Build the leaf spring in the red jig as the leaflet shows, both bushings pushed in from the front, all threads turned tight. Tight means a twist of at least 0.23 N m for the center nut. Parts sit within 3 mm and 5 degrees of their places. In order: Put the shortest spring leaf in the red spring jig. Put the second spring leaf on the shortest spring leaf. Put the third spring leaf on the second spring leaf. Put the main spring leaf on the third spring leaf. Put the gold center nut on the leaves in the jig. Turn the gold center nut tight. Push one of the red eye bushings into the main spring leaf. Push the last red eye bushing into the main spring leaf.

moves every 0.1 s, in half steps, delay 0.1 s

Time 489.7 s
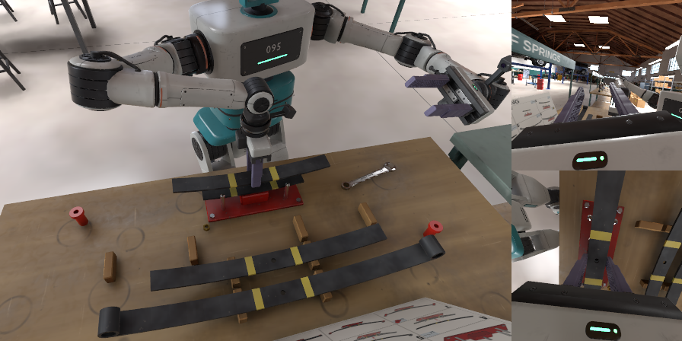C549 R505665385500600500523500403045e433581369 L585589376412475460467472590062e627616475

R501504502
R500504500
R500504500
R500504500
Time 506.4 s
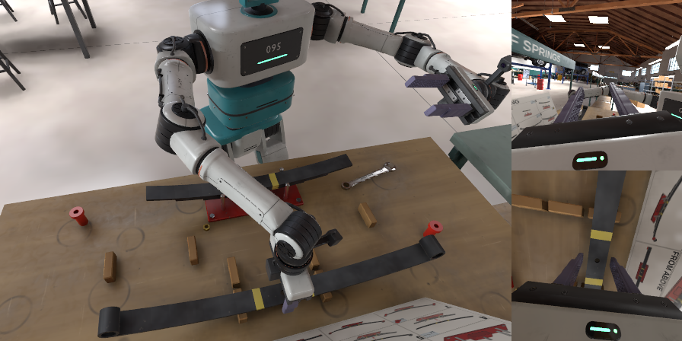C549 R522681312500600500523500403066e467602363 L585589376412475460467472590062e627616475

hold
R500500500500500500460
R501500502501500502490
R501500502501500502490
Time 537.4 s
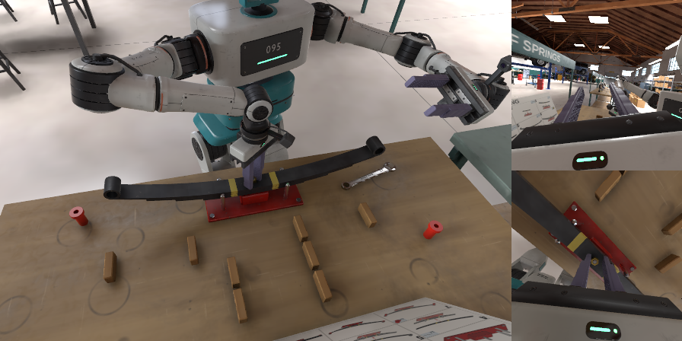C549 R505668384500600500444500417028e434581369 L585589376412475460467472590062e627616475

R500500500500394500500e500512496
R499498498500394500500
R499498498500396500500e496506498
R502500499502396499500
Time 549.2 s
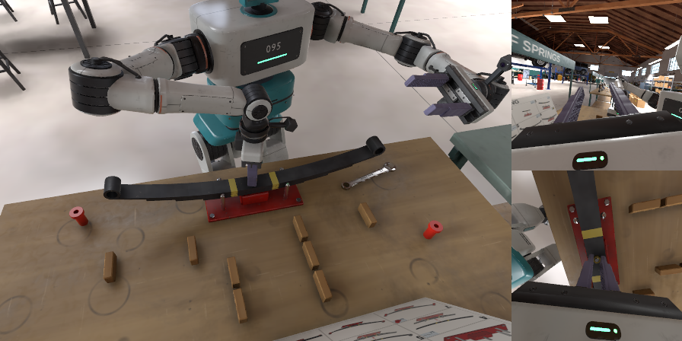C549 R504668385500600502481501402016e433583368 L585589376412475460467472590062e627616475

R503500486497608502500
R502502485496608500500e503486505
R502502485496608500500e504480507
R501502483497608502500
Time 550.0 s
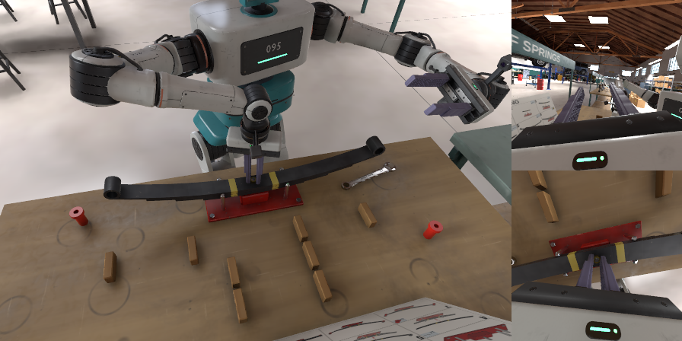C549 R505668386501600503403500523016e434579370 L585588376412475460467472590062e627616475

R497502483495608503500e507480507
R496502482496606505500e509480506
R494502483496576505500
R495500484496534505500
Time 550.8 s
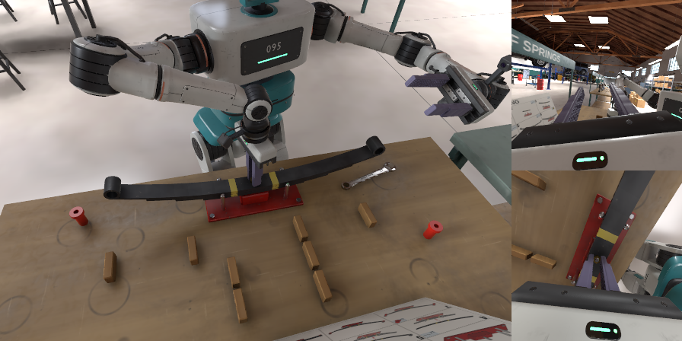C549 R505668385502600502452499588016e435575371 L585589376412475460467472590062e627616475

hold
hold
hold
R500500500500500500500
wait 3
R500500500500500500512
hold
hold
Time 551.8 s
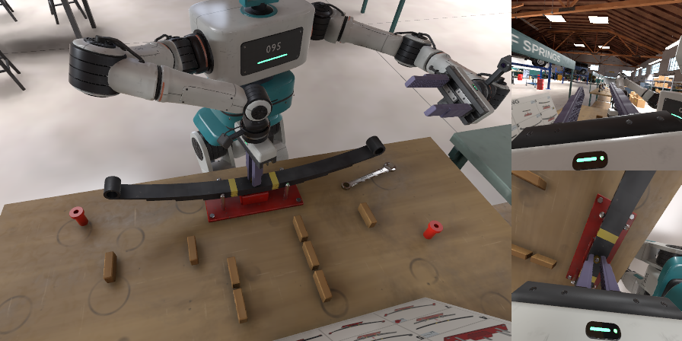C549 R505668385502600502452499588016e435575371 L585589376412475460467472590062e627616475

hold
hold
hold
R498500497497486502500
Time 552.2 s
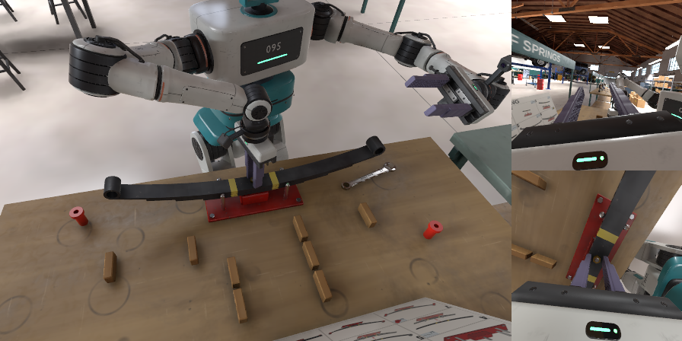C549 R505668385502600502452499588028e435575371 L585589376412475460467472590062e627616475

R495500489495446503500
R495500489498410501500
R496500493500396500500e492516495
R498500497500394500500e495510496
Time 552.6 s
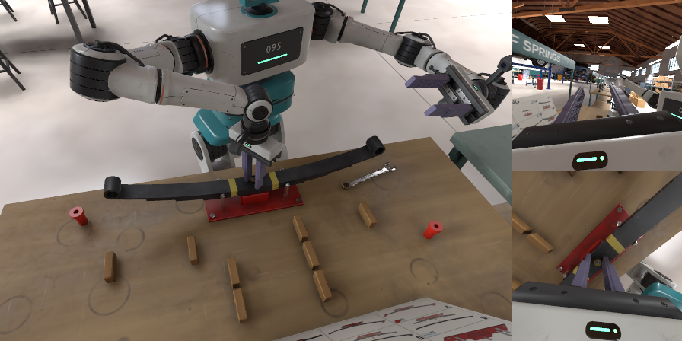C549 R505668383500600500417500555028e435577371 L585589376412475460467472590062e627616475

R500500500500396500500
R500502500500396500500
R500500500500396500500
R500500500500396500500e496508498
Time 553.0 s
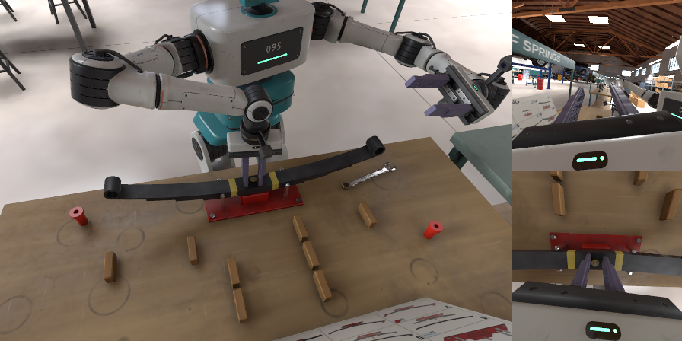C549 R504668383500600500402500478028e434580369 L585589376412475460467472590062e627616475

R499500498502394499500
R497500499502394499500
R497500499500396500500e498508497
R496500498498396501500
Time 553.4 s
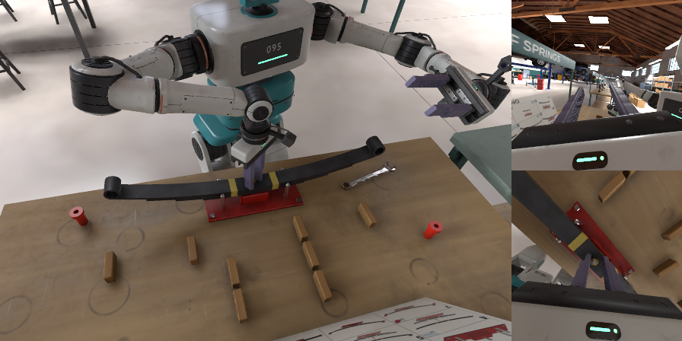C549 R505668383500600501448501414028e433583369 L585589376412475460467472590062e627616475

R496500498500396500500
R498500497500396500500e496510498
R498500497500394500500
R499500498500394500500
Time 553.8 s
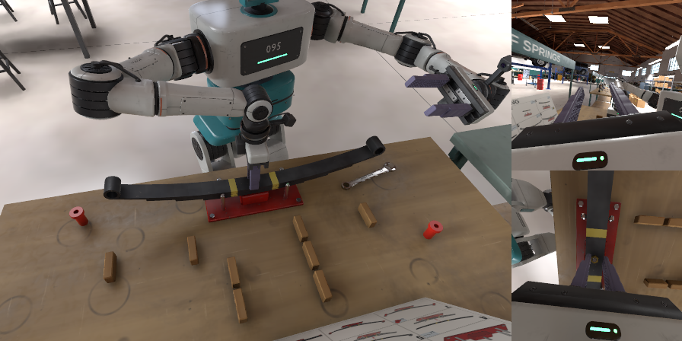C549 R505668383500600500526500403028e433585368 L585589376412475460467472590062e627616475

R501500497500396500500e499506498
R502500499500396500500
R500500500500396500500
R500500500500396500500e499506498
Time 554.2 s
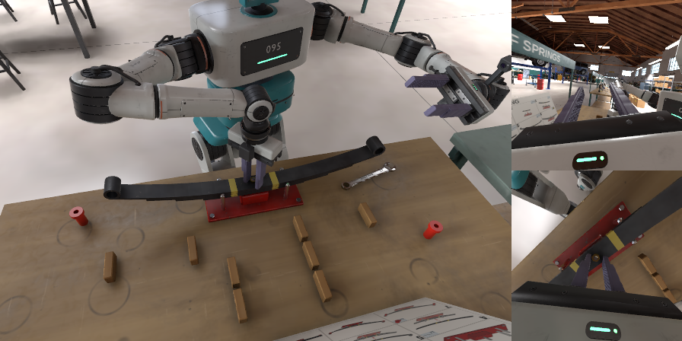C549 R505668383500600500588500452028e433587367 L585589376412475460467472590062e627616475

R500500500500394500500
R500500500500394500500
R498500501500396500500e499508498
R500500500500396500500
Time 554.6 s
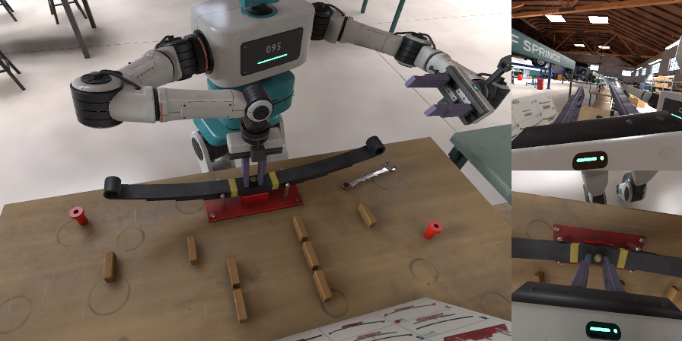C549 R505668383500600500595500530028e432589367 L585589376412475460467472590062e627616475

R500500500500396500500e497502499
R498500501500412500500
R497500499500452500500
hold
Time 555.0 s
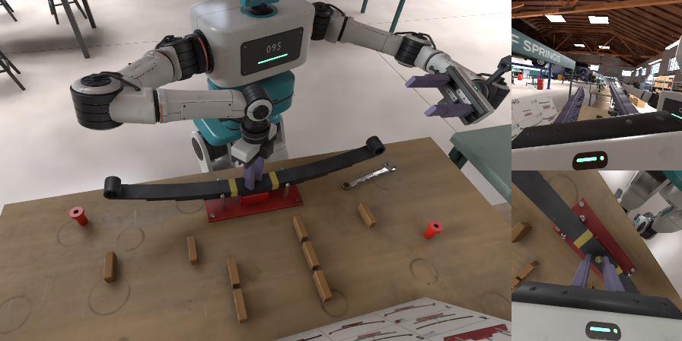C549 R505668383501600500554500584028e432590367 L585589376412475460467472590062e627616475

hold
R497500499499502503472
hold
hold
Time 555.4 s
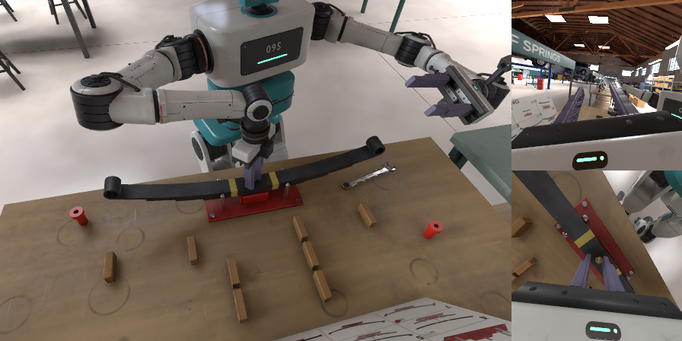C549 R505668384500600500552500585026e432590367 L585589376412475460467472590062e627616475

hold
hold
hold
R494500490498518501500
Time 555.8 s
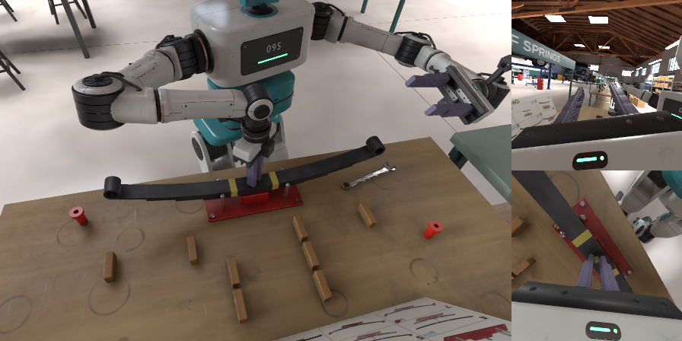C549 R505668385500600501552499585016e433590366 L585589376412475460467472590062e627616475

R493500488498558501500
R494500490498592501500e498490504
R494500490498606501500e500488504
R494500490498608504500e501490502
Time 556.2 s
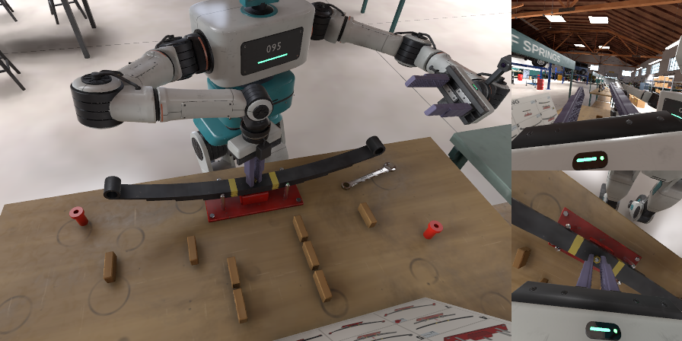C549 R505668384501600501586499551016e432589367 L585589376412475460467472590062e627616475

R495500492499608503500e499488503
R496500490499608503500
R496500490498608504500
R499500491497608502500
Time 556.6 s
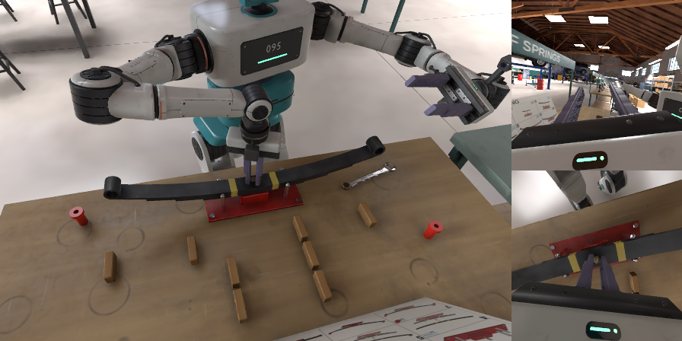C549 R505668384501600501596500473016e432587367 L585588376412475460467472590062e627616475

R499500491497608502500e504488502
R499500491497608502500e507486503
R501500490497608502500e504486502
R501500490498608501500e505486504
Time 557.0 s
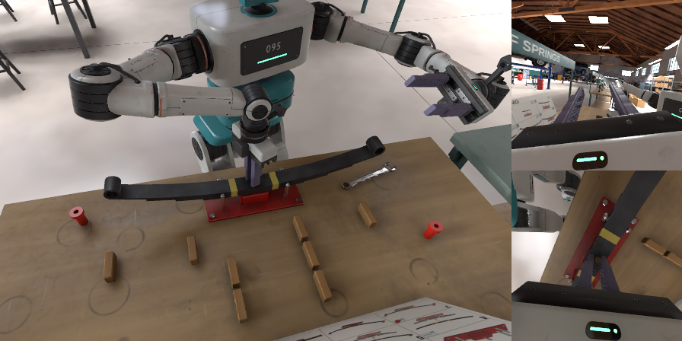C549 R504668385500600501547501412016e432586368 L585589376412475460467472590062e627616475

R501500487498608501500e505486504
R501500487498608501500e505488504
R503500486497608502500e504488502
R502500485497608502500e507488503
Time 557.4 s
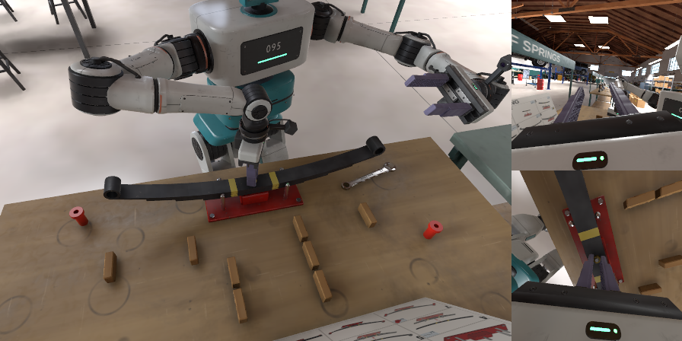C549 R504668385500600502469501405016e433583368 L585589376412475460467472590062e627616475

R502500485497608502500e504486502
R501500483496608500500e503486505
R501500483496608500500e503486505
R500500481495608503500e505486504
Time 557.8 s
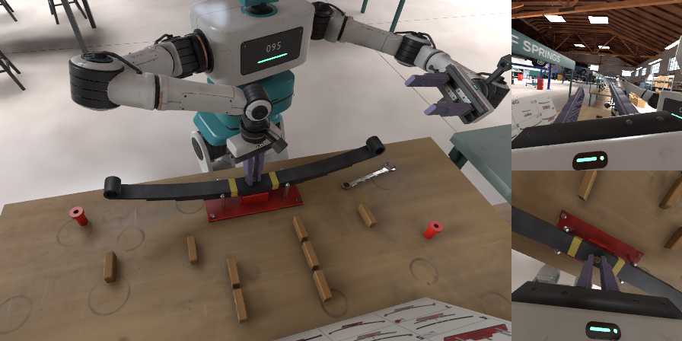C549 R505668385501600502410501456016e433581369 L585589376412475460467472590062e627616475

R500500481495608503500e508484505
R498500482495608503500e506482506
R497500480495608503500e506482506
R496500482495608503500e510482508
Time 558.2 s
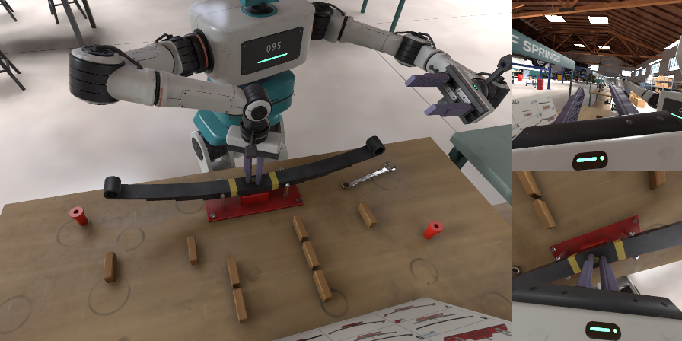C549 R505668385502600503406501534016e434578370 L585588376412475460467472590062e627616475

R496500482496608505500
R494500483496592505500
R494500483496550505500
R494500483496516505500
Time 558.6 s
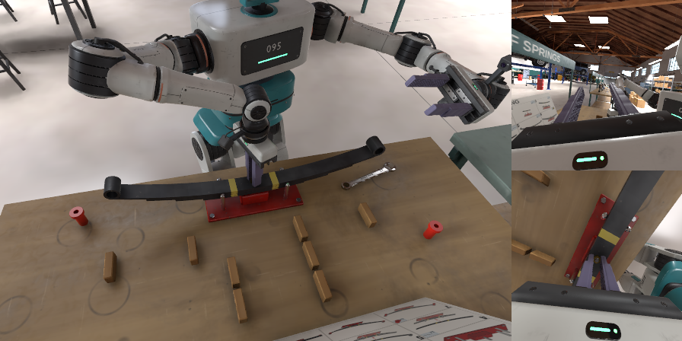C549 R505668385502600502450499587016e434576371 L585589376412475460467472590062e627616475

hold
hold
R499502498500500500500
hold
hold
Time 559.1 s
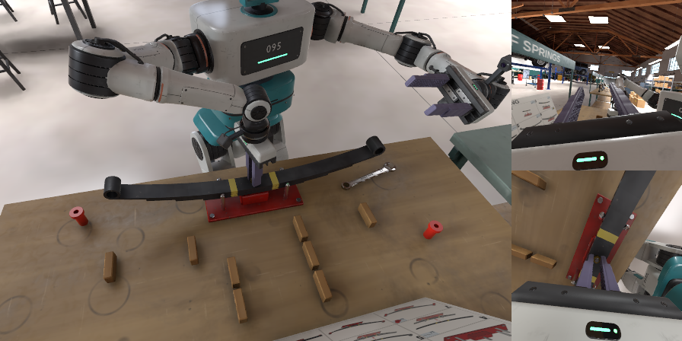C549 R505668385502600502452499588016e434576371 L585589376412475460467472590062e627616475

hold
R500500500500500500500
hold
hold
hold
R500500500500500500512
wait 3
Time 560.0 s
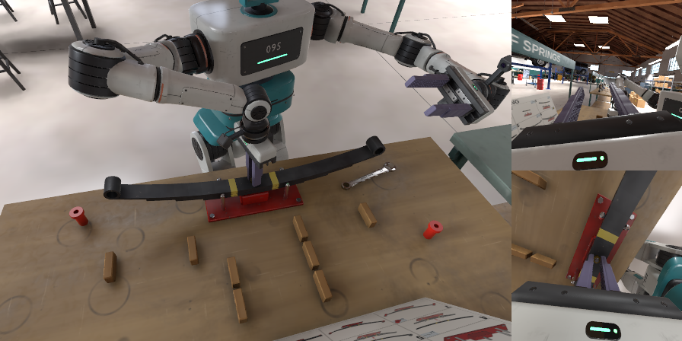C549 R505668385502600502451499587016e434576371 L585589376412475460467472590062e627616475

hold
hold
R499500498498496501500
R497500492495464503500
R494500487495422503500
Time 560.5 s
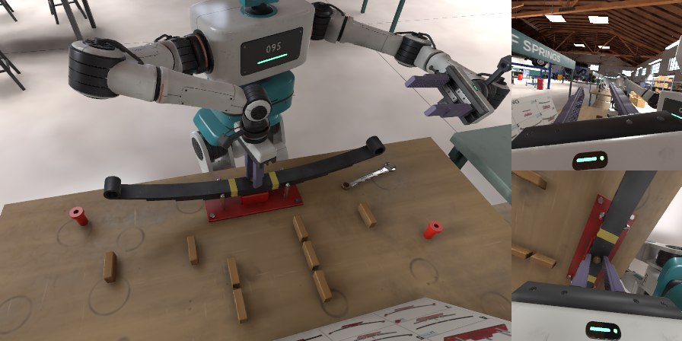C549 R505668385502600502450499587028e435575371 L585589376412475460467472590062e627616475

R494500490498400501500
R497500495500396500500e493512497
R500500500500396500500
R500500500500394500500
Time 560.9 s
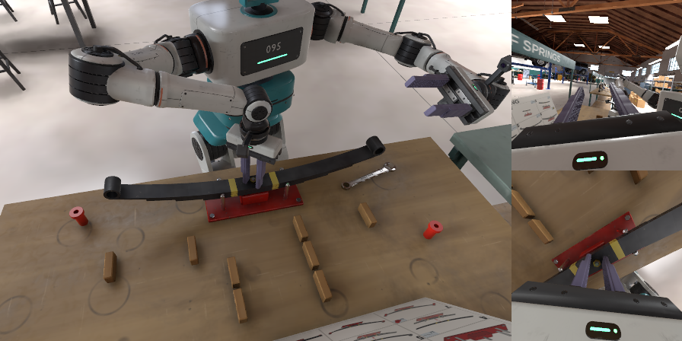C549 R504668383500600500407500536028e434578370 L585589376412475460467472590062e627616475

R499500498500394500500e497512495
R500500500502396499500
R502500499500396500500
R499500498500396500500e499510498
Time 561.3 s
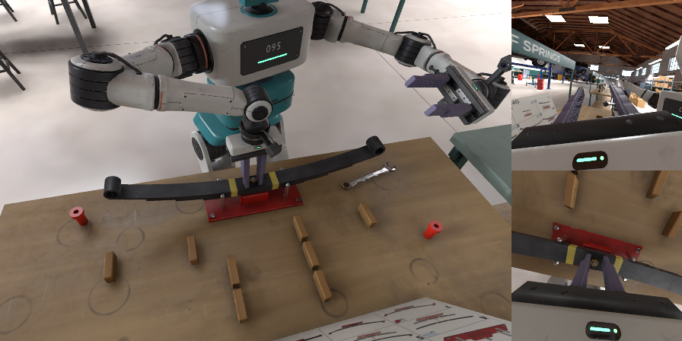C549 R505668383500600500410500457028e433581369 L585589376412475460467472590062e627616475

R497500499500396500500
R494500499500396500500
R495500496500394500500e496508498
R498500497500394500500
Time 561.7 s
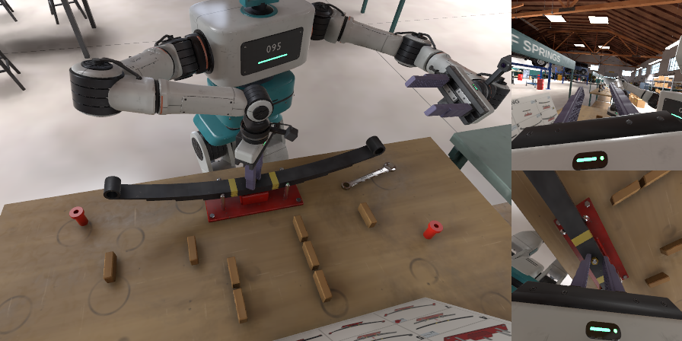C549 R505668384500600500468500405028e433584368 L585589376412475460467472590062e627616475

R500502496498396501500
R500502496498396501500e498508497
R500500496500396500500
R499498498500396500500e497506499
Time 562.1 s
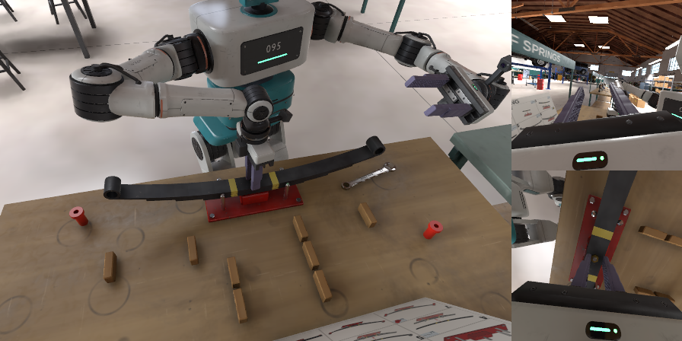C549 R504668383500600500547500411028e433586367 L585589376412475460467472590062e627616475

R500500500500396500500
R500500500500394500500
R500500500502394499500e497506499
R501500502502396499500
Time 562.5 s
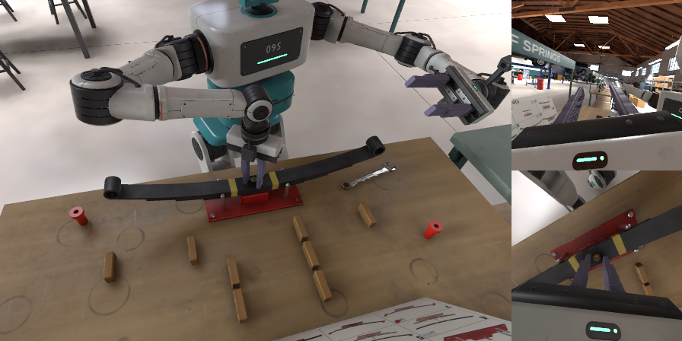C549 R505668383500600499596500472028e432588367 L585589376412475460467472590062e627616475

R501500502500396500500
R500500500500396500500e499506498
R499500498500396500500
R497500499500400500500
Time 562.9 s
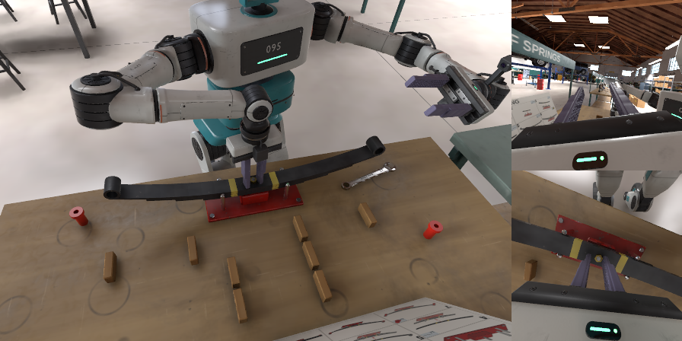C549 R505668383500600500587500550028e432589367 L585589376412475460467472590062e627616475

R496500500498434501500
R496500498498476501500
hold
R495500496499502503472
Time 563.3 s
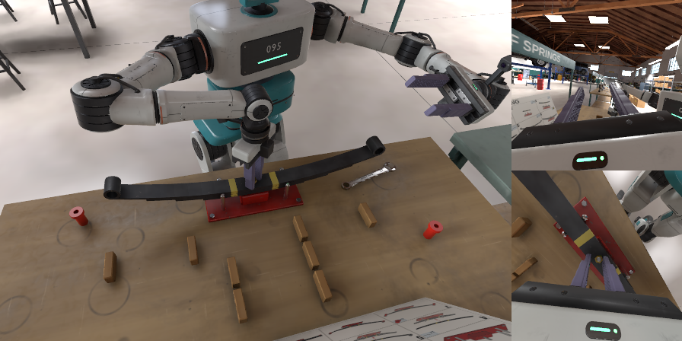C549 R505668383501600500552500585028e432591366 L585589376412475460467472590062e627616475

hold
hold
hold
hold
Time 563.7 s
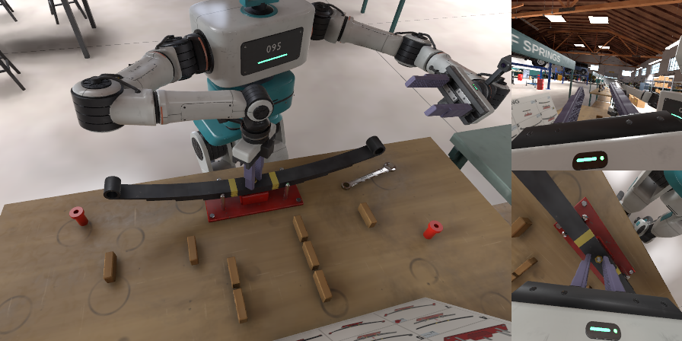C549 R505668383500600500553500585028e432591366 L585589376412475460467472590062e627616475

hold
R491500489498506501500
R491502489498540501500e498490504
R491502489498580504500
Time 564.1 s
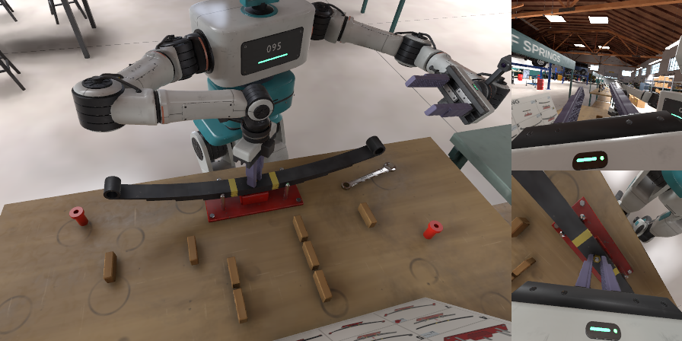C549 R506668384501600501553499584018e432591366 L585589376412475460467472590062e627616475

R491502489498600504500
R492502491498604504500
R494502490498606504500e504488502
R495502492498606504500e507484503
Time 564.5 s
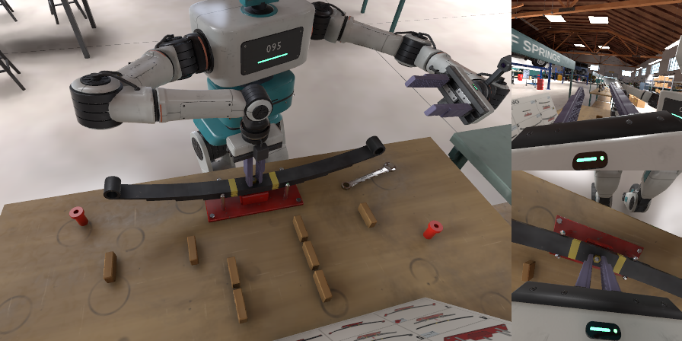C549 R505668384501600501595499533018e432590367 L585589376412475460467472590062e627616475

R495502492498604504500e504488502
R497502492498604504500e503490501
R497502492499606503500e504488502
R499502491499606503500
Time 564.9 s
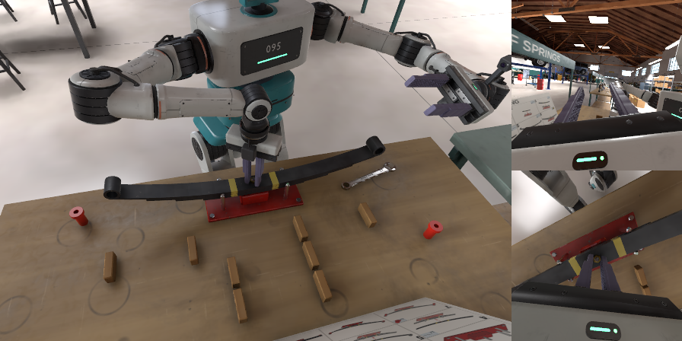C549 R505668384501600501590500456018e432587367 L585589376412475460467472590062e627616475

R501502490497606502500
R503502489497606502500
R503502489498604501500e502486503
R504502488497604499500
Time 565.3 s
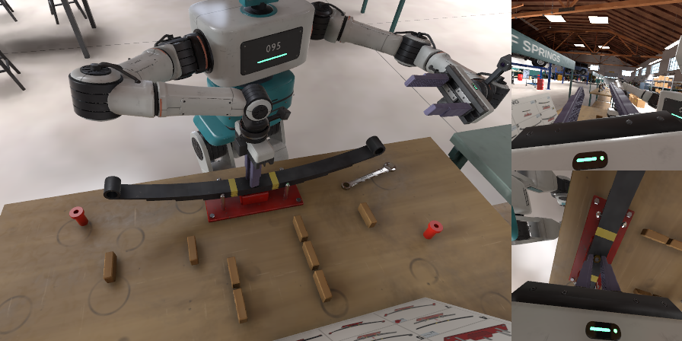C549 R504668385500600501532501405018e433586368 L585588376412475460467472590062e627616475

R503502486496606500500
R505502485496606500500
R504502483496606500500e505486504
R503502482496606500500e504480507
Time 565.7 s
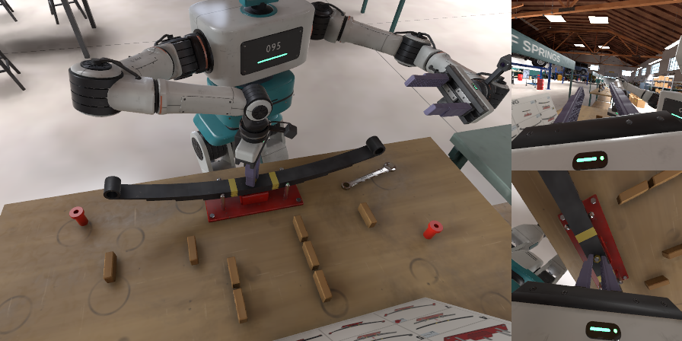C549 R504668385500600502457502410018e433584368 L585588376412475460467472590062e627616475

R503502482494606501500e505486504
R502502480494606501500e505488504
R502502480494606501500
R499502479495606503500
